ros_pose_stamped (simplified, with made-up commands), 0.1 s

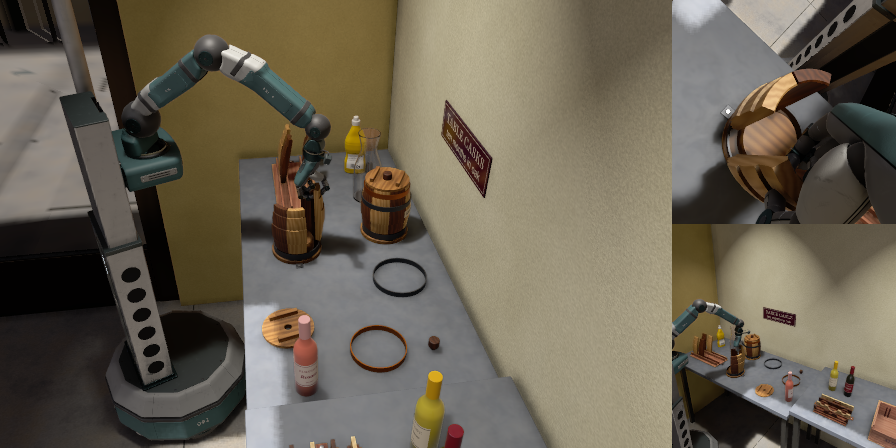R 470 -378 212, 45 -17 -88, -78 40 -48, 10, tips 18 28 108, 19 60 107, 6 46 63. Base. Camera -247 -1673 1169, 42 70 -58, 86 -51 1
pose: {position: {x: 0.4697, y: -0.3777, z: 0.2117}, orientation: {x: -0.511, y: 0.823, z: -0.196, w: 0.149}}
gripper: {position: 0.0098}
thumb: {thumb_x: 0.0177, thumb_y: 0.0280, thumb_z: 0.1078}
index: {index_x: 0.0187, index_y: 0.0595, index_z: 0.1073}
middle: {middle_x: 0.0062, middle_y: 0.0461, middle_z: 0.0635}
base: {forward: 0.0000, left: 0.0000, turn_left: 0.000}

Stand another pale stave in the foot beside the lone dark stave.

pose: {position: {x: 0.4662, y: -0.3662, z: 0.2078}, orientation: {x: -0.548, y: 0.800, z: -0.184, w: 0.163}}
gripper: {position: 0.0000}
thumb: {thumb_x: 0.0166, thumb_y: 0.0329, thumb_z: 0.1028}
index: {index_x: 0.0190, index_y: 0.0546, index_z: 0.1054}
middle: {middle_x: 0.0063, middle_y: 0.0455, middle_z: 0.0630}
